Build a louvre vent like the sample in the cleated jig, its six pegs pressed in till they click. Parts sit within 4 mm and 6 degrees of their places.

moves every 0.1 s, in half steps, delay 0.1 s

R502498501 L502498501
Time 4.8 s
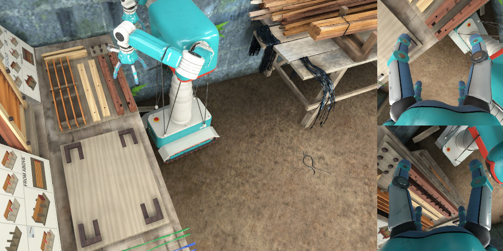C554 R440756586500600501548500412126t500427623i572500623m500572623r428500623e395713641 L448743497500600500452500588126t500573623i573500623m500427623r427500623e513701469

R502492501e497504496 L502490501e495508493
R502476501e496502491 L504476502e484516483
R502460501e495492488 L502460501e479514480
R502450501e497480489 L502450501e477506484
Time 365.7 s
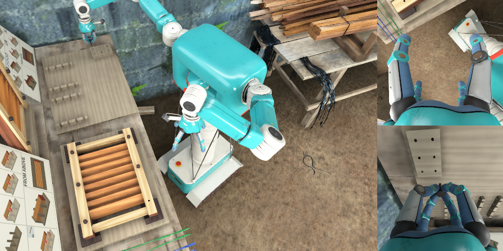C554 R380778590500600502456502410010t500489623i512500623m500512623r488500623e446710615 L514729401501600500433500574126t500573623i573500623m500427623r427500623e577705383

R533498382498514498500
R533498384498514500500
R535498384500512500500
R535498386500512500500
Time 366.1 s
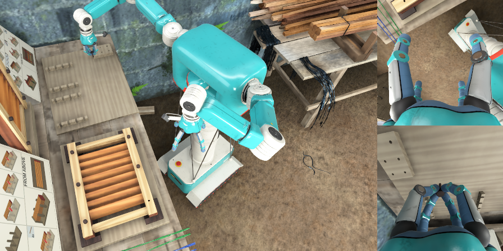C554 R387778565500600501447501415010t500489623i512500623m500512623r488500623e442711611 L514729401501600500433500574126t500573623i573500623m500427623r427500623e577705383

R535498384498514498500
R533498386498514498500e458500446
R533496388498512500500
R530496401500512500500
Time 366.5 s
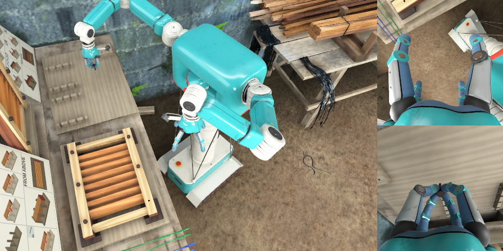C554 R394778540501600501440502420010t500489623i512500623m500512623r488500623e433712601 L513729401501600500433500574126t500573623i573500623m500427623r427500623e577705383

R525498423500510500500
R518498445498506500500
R510496465498504500500
R505496484
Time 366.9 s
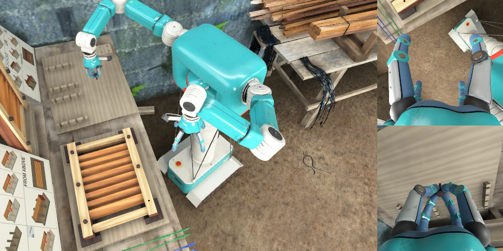C554 R398778525501600501435501424010t500489623i512500623m500512623r488500623e427712591 L513729401501600500433500574126t500573623i573500623m500427623r427500623e577705383

hold
R502498502
hold
hold
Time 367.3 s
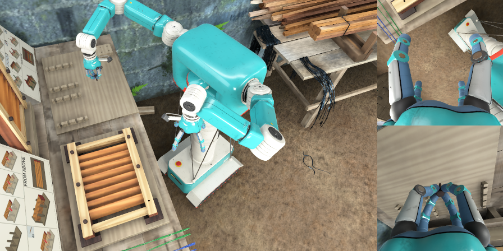C554 R398778524501600501434501425010t500489623i512500623m500512623r488500623e426712589 L514729401501600500433500574126t500573623i573500623m500427623r427500623e577705383

hold
B500500503
B502500511
B504500525
